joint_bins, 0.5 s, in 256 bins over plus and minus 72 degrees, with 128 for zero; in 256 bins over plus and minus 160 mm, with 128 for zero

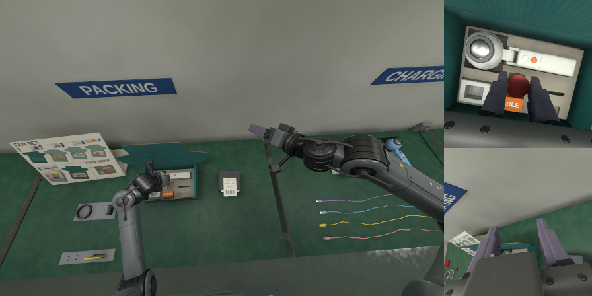R joints 50 68 -51 135 -40 -29 141, 502 -154 450, 71 50 -50, 12 -78 -61, 54. L joints -6 3 14 109 -61 -82 -130, 427 281 135, 32 2 -95, 2 -100 -1, 31. Torso joints 667. Base. Camera 222 -4 899, 44 -3 -90, -6 -100 0

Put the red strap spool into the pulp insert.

128 128 128 128 128 128 128 148 127 131 125 126 130 132 129 74 128 128 128 128
